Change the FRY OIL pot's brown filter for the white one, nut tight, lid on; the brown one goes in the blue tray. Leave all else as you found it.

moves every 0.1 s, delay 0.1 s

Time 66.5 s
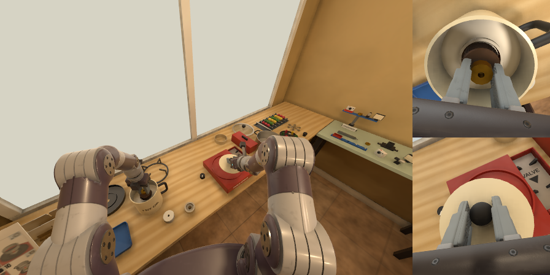C540 R536650387474564572594500534031e546557305 L419671346500600500600500504030e433564300

L500490499
L500490499
L500493499
hold
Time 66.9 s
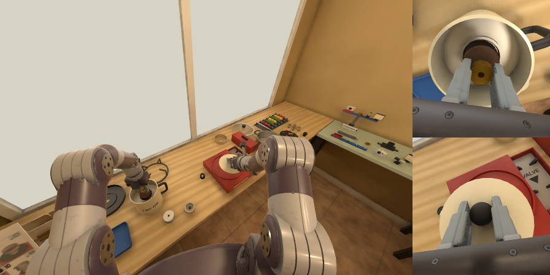C540 R537650387474564572594500534031e546557305 L419668346500600500600500510030e434562299

R500499499
hold
L501497499
L505487500500501500500
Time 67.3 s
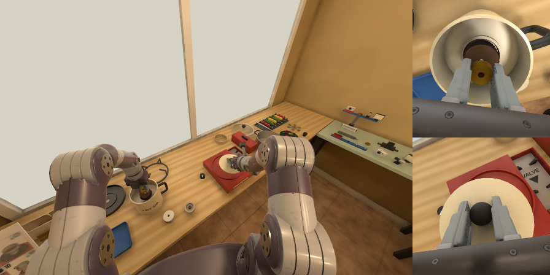C540 R537650387474564572594500534031e546557305 L419667346500600500600500509030e434562298

L512478503500504500500
L527481508500510500500
L542490513500515499500
L550500516500518499500
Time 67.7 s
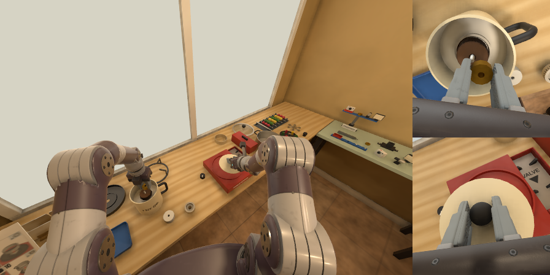C540 R537650387474564572594500534031e546557305 L425661348499600500600501502030e438559297

L551508517500518499500
L550516516500518499500
L548521515501517499500
L545525514501516499500
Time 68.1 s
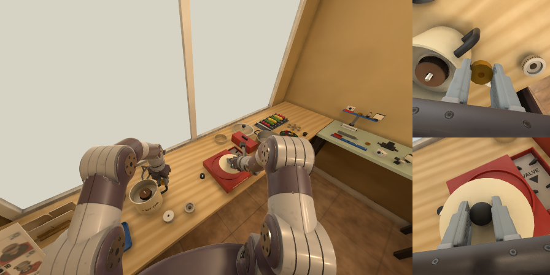C540 R536650387474564572594500534031e546557305 L446664356500600499597500476030e448563302

L543529513501515499500
L539535512501513499500
L535540510501510499500
L528543508501508499500
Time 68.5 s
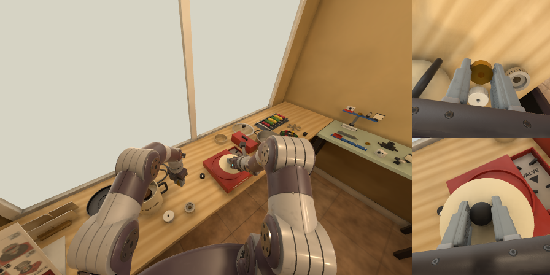C540 R536650387474564572594500534031e546557305 L464677362500600499589500455030e458574311

L520543506501506499500
L511537503
L505529500501501500500
L501521499
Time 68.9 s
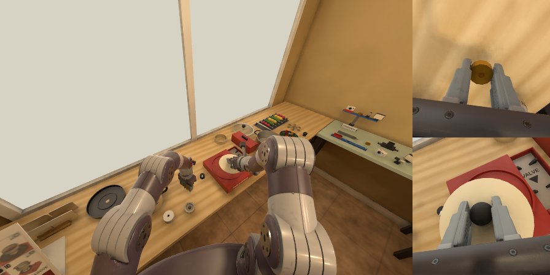C540 R536650387474564572594500534031e546557304 L473693365500600499585500447030e464588317

L499514499
L499507498
L499501499
L499500499
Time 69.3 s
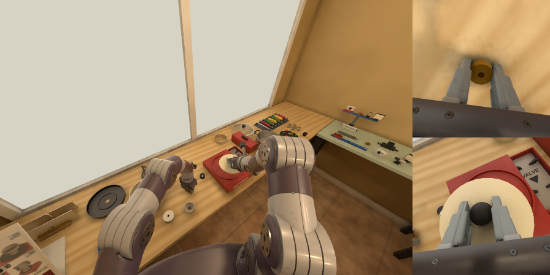C540 R536650387474564572594500534031e546557304 L474701365500600500585500447030e465593318

hold
L499500499500500500540
L499500499500500500540
L499500499500500500540
L499499499500500500511
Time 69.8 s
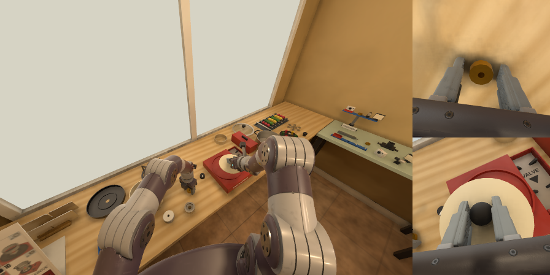C540 R536650387474564572594500534031e546557305 L474701365500600500585500447063e464593319

L499497499
L499485499
L497471500500499500500
L490458502500497500500
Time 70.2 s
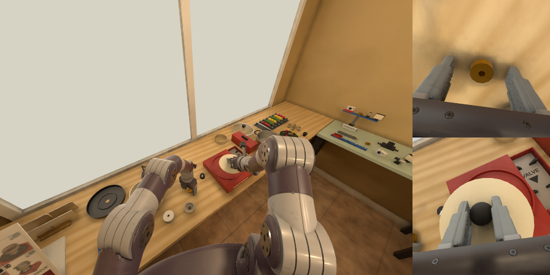C540 R536650387474564572594500534031e546557304 L474699365500600500585500447074e464592318

L481452504500495500500
L471453505500493500500
L463458506500492500500
L457464503499490500500
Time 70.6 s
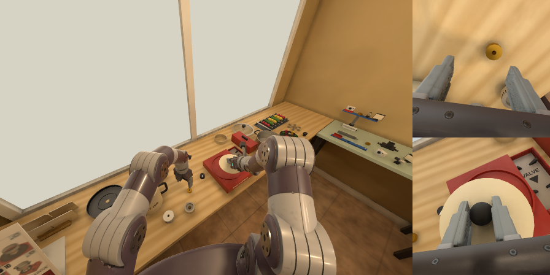C540 R536650387474564572594500534031e546557305 L468683367500600500588500452074e459579314

L453469497499489500500
L451474489500488500500
L451478481500488501500
L452484473499488501500
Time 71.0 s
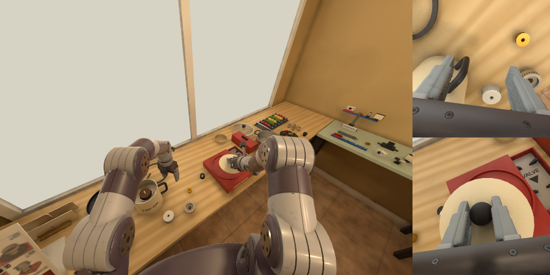C540 R537650387474564572594500534031e546557304 L447667366501600500595499468074e448570309

L454489468499488500500
L458495466500488500500
L462499467500489501500
L470503475499491501500
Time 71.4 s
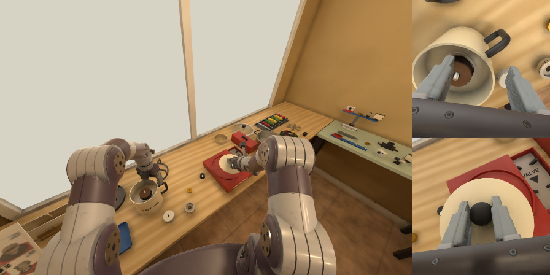C540 R537650387474564572594500534031e546557305 L428662354501600501599499485074e439562300

L478504484499493501500
L488503492
L496501497
hold
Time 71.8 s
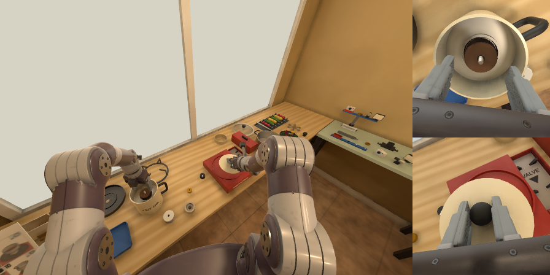C540 R537650387474564572594500534031e546557305 L419664347500600500600500495074e434560297

hold
L501514499
L501528499
L500531499
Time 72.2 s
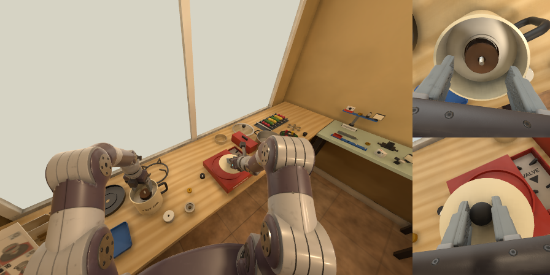C540 R536650387474564572594500534031e546557305 L419666346500600500600500495074e434561298

L500525499
L500513498
hold
hold
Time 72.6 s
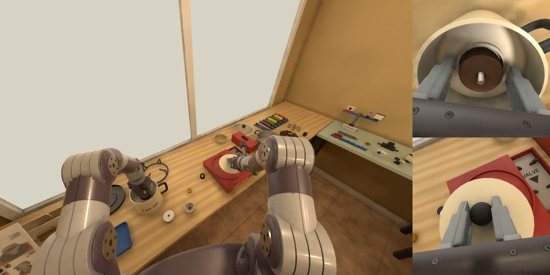C540 R537650387474564572594500534031e546557304 L419677346500600499600500495074e433567302

L500499499
L500500500500500500497
hold
L500499499500500500497
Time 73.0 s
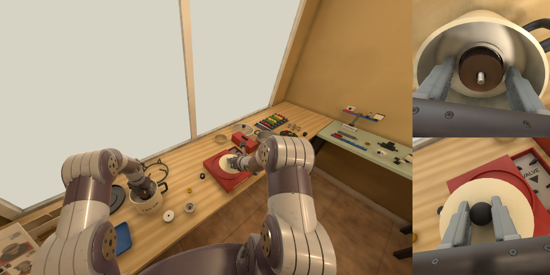C540 R537650387474564572594500534031e546557305 L419677346500600500600500495071e433568303

hold
L500499499500500500497
L500499499
L500499499500500500497
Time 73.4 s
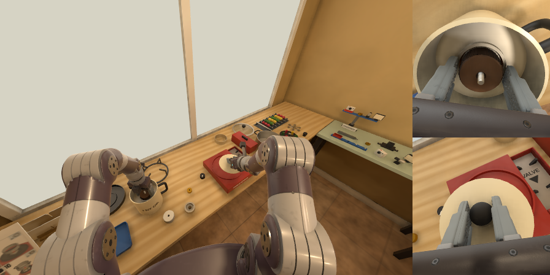C540 R537650387474564572594500534031e546557305 L419677346500600500600500495065e433568303

hold
L500499499501500500497
hold
L500499499500500500497
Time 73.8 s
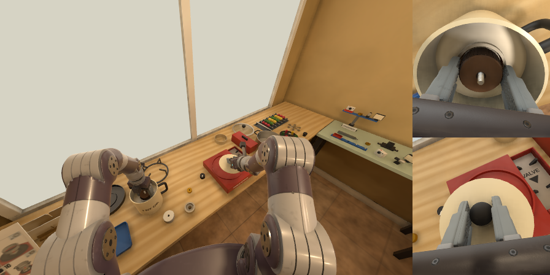C540 R537650387474564572594500534031e546557305 L419677346500600500600500495059e433567302

hold
L500499499500500500497
hold
L500497499500500500497
L500485499
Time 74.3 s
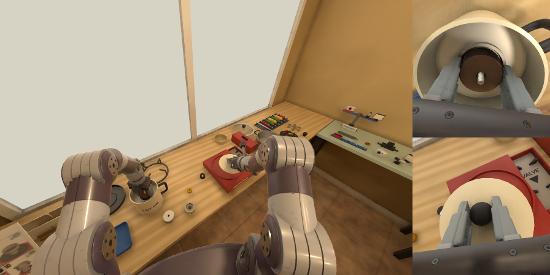C540 R537650387474564572594500534031e546557305 L419677346500600500600500495056e433567302

L499471498500499500497
L497459493
L493455486500497500500
L485468470500493499500
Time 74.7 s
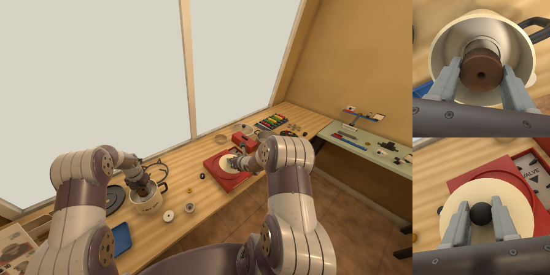C540 R537650387474564572594500534031e546557304 L418666345500600500600500496056e434561297

L478485457500489499500
L474500452499487500500
L474510451499486500500
L475516452499485500500
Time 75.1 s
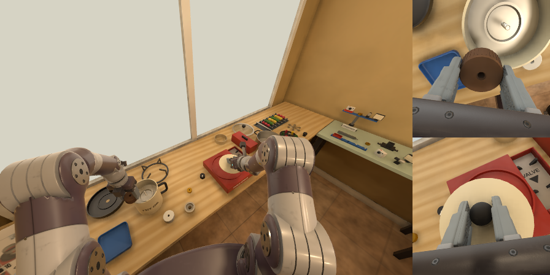C540 R537650387474564572594500534031e546557305 L410658330500600501599500510056e432553285

L476521453499485501500
L477527455499485501500
L479531458499485500500
L482536465500487500500
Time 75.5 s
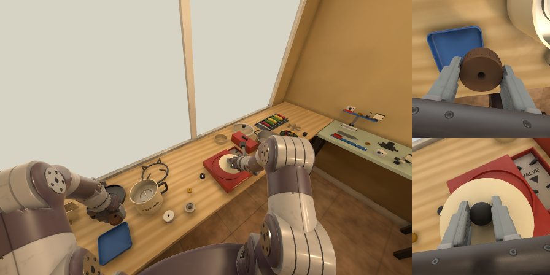C540 R537650387474564572594500534031e546557305 L400667310500600500595499532056e425553278

L486538473500490501500
L492534482499493501500
L497526490
L499514496500499501500
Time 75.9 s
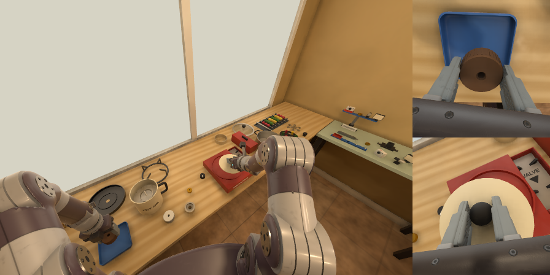C540 R537650387474564572594500534031e547557305 L394683299501600500589499546056e415562280

hold
L500500499
hold
L500501499
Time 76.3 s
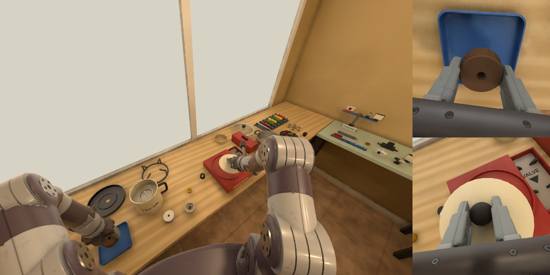C540 R537650387474564572594500534031e546557305 L393687298500600500588500547056e412564281

L500508500
L499517500
L499521500
L500520499
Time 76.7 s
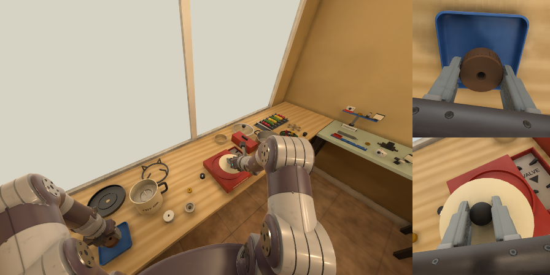C540 R537650387474564572594500534031e546557305 L393691298500600500588500547056e410568283

L500515499
L500510499
L500505499
L501501499
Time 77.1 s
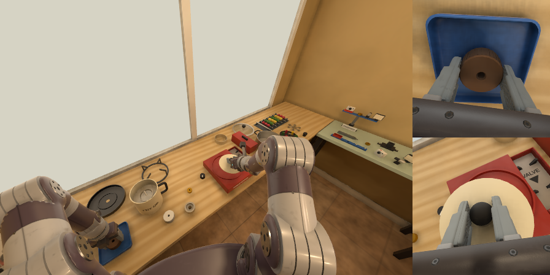C540 R537650387474564572594500534031e547557305 L393698298500600500588500547056e407574285

hold
hold
L501501499500500500518
hold
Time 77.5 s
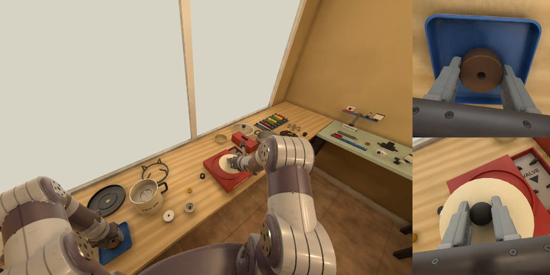C540 R537650387474564572594500534031e546557305 L393698298500600500588500547056e407574285

hold
hold
L501490500
L501476500
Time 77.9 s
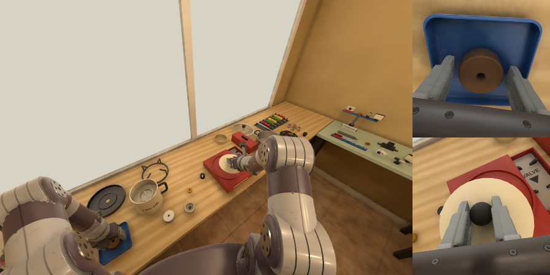C540 R537650387474564572594500534031e547557305 L393698298500600500588500547074e407574285

L505464506500503500500
L513456515500508500500
L521455523500513500500
L526459529500517500500
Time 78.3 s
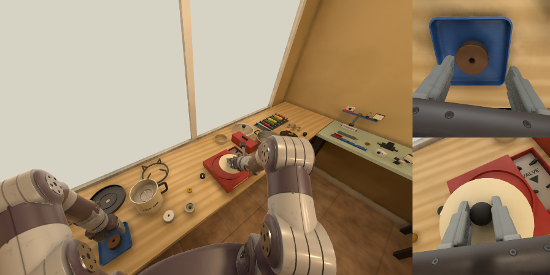C540 R537650387474564572594500534031e546557305 L397682303499600500592500540074e415563282

L531464531500520499500
L536468531500522499500
L542472529500524499500
L547477525500525499500
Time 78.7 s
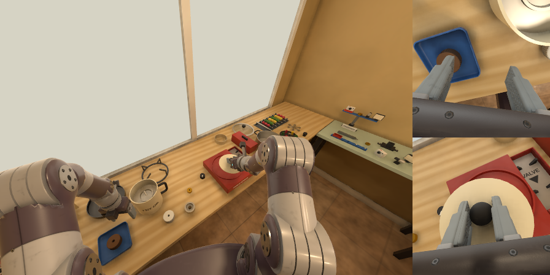C540 R537650387474564572594500534031e546557305 L410668316499600500599501511074e429554282

L551484520500525499500
L554492515500526499500
L555503510500525498500
L553515504500524498500
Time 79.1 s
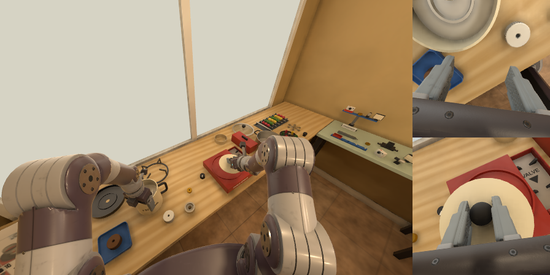C540 R536650387474564572594500534031e546557305 L429662324498600500597501478074e441551282

L545528501500520498500
L534539499501514499500
L522542498501509499500
L511536497
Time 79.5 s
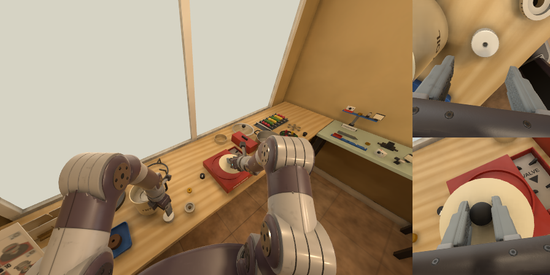C540 R536650387474564572594500534031e546557305 L450676326499600499586501450074e449556290

L504524498
L501510499
L500502499
hold
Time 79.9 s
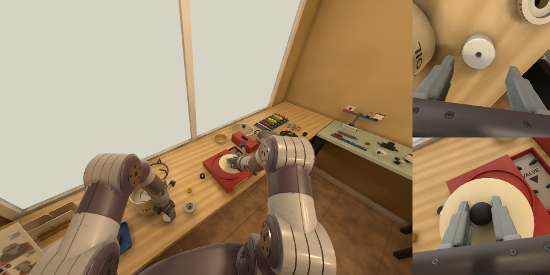C540 R537650387474564572594500534031e546557305 L452685325500600500585500448074e451564297

hold
L499509500
L498519502
L498524503
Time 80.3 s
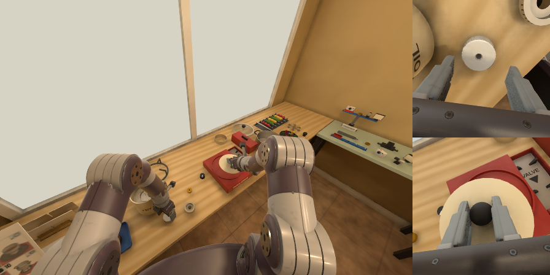C540 R536650387474564572594500534031e546557305 L451688326500600500585500448074e451565298

L499525502
L499521500
L499515499
L500508499
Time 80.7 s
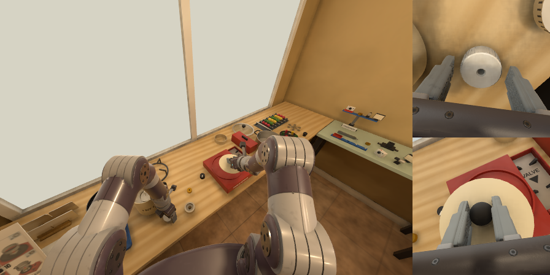C540 R536650387474564572594500534031e546557305 L451698327500600499585500448074e451573304

L500502499
hold
hold
L500499499500501500497
hold
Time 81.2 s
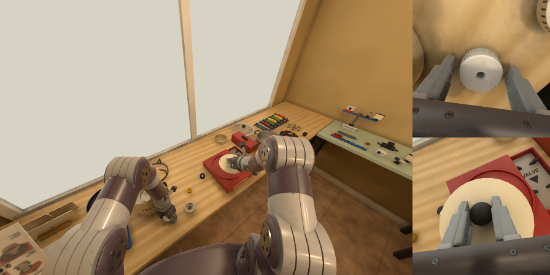C540 R536650387474564572594500534031e546557305 L451699327500600500585500448074e451575306

L500499499500500500497
hold
L499499499500500500497
hold
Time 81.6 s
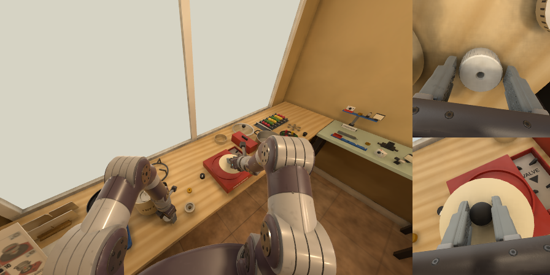C540 R536650387474564572594500534031e546557305 L451699327500600500585500447068e451575305

L500500499500500500497
hold
L500499499500500500497
hold
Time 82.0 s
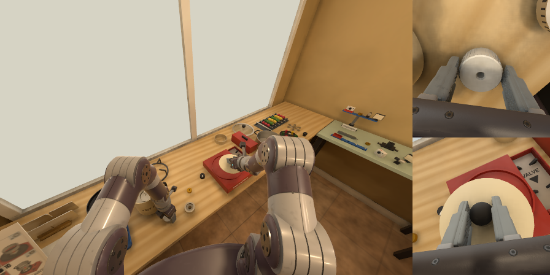C540 R536650387474564572594500534031e546557305 L451699327500600499585500447062e451575306

L499499499501500500497
hold
L500499499500500500497
hold
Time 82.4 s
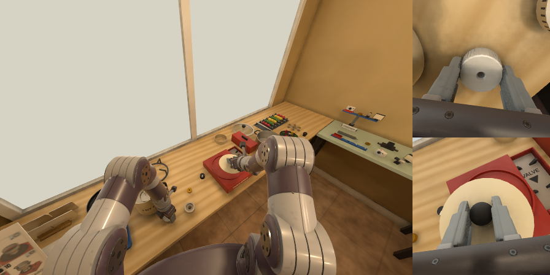C540 R536650387474564572594500534031e546557305 L451699327500600500585500447056e451575305

L500497500500500500497
L499485500500500500497
L499471499
L497457500500499500497
